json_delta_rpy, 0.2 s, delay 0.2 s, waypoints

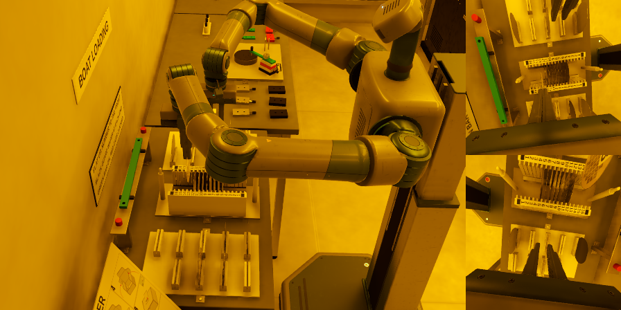R 546 -177 156, 0 0 -100, 100 0 0, 19. L 620 23 212, -2 0 -100, -100 0 2, 0. Base. Camera 476 1219 1191, 1 -77 -63, -100 -2 2

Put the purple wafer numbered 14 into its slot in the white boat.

{"right": {"position": {"x": -34.4, "y": -101.2, "z": -6.9}, "rotation": {"roll": -0.3, "pitch": 0.5, "yaw": 0.0}}, "left": {"position": {"x": 0.4, "y": -27.0, "z": -41.6}, "rotation": {"roll": -0.4, "pitch": -1.0, "yaw": 0.0}}, "base": {"forward": 0.0, "left": -0.2, "turn_left": 0.0}}
